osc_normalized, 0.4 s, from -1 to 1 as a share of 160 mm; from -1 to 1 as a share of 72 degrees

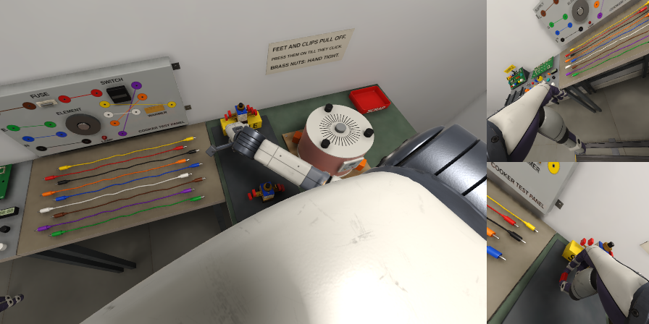R 512 -270 827, 10 -3 -99, 95 -29 11, 5, tips 15 32 124, 16 61 125, 7 44 65, -10 41 57, -22 41 52. L 319 380 932, 0 0 -100, -100 0 0, 96, tips 15 12 123, 21 -106 124, 4 -106 125, -13 -107 122, -28 -104 102. Base. Head -34 60. Camera 106 -37 1526, 41 -28 -87, -56 -83 0

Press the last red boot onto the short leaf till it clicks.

[-0.594, -0.056, 0.179, 0.006, 0.018, -0.006, 1.00, 0.000, 0.000, 0.000, 0.000, 0.000, 0.000, 0.000, 0.007, -0.013, 0.001, 0.005, -0.007, 0.000, 0.000, 0.000, 0.000, 0.000, 0.000, 0.000, 0.000, 0.000, -1.00, 0.000, 0.000, 0.000, 0.000, 0.000, 0.000, 0.000, 0.000, 0.000, 0.000, 0.000, 0.000, 0.000, 0.000, 0.000, 0.000, 0.000, 0.000, 0.000, 0.000]
